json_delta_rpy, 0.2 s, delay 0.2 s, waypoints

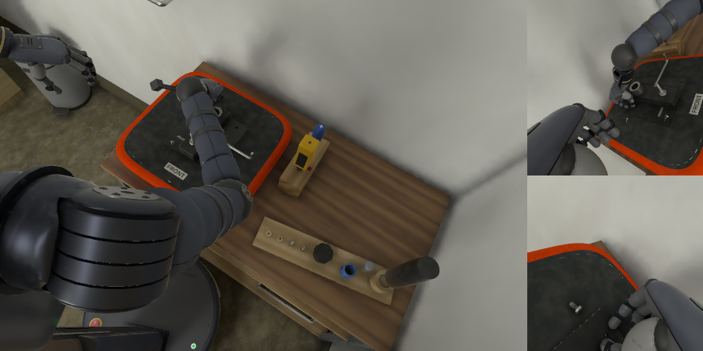R 605 -113 84, 0 0 -100, 100 0 0, 5, tips 15 33 124, 16 62 125, 6 44 72, -10 40 64, -21 40 57. L 441 132 300, 6 -9 -99, -54 84 -10, 61, tips 15 -9 125, 21 -85 126, 4 -85 125, -12 -86 122, -27 -88 109. Base. Camera 22 -361 902, 43 3 -90, 19 -98 6

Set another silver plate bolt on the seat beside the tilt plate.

{"right": {"position": {"x": -1.5, "y": -1.0, "z": 29.8}, "grip": 0.07, "thumb": {"thumb_x": 0.1, "thumb_y": -1.9, "thumb_z": 0.1}, "index": {"index_x": -0.2, "index_y": 0.6, "index_z": 0.2}, "middle": {"middle_x": -0.1, "middle_y": -0.3, "middle_z": 0.4}, "ring": {"ring_x": -0.1, "ring_y": 0.0, "ring_z": 0.8}, "little": {"little_x": 0.2, "little_y": 0.1, "little_z": -0.1}}, "left": {"position": {"x": 1.1, "y": -0.5, "z": -0.1}, "rotation": {"roll": 0.0, "pitch": 0.4, "yaw": 0.7}, "thumb": {"thumb_x": 0.1, "thumb_y": 0.3, "thumb_z": 0.0}, "index": {"index_x": 0.0, "index_y": -0.8, "index_z": 0.0}, "middle": {"middle_x": 0.0, "middle_y": 0.1, "middle_z": 0.0}, "ring": {"ring_x": 0.0, "ring_y": 0.2, "ring_z": 0.0}, "little": {"little_x": 0.2, "little_y": -0.6, "little_z": -0.5}}}
